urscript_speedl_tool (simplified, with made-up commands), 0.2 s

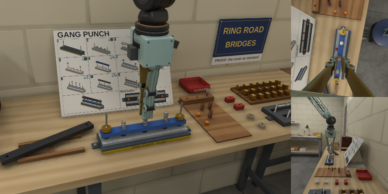R 27 429 707, 0 100 0, 35 0 -94, 14. Camera 533, 3 48 88, 100 -6 0

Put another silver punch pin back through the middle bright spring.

speedl(in_tool([0.000, 0.000, 0.009, 0.00, 0.00, 0.00]), a=5)
rq_move(208)
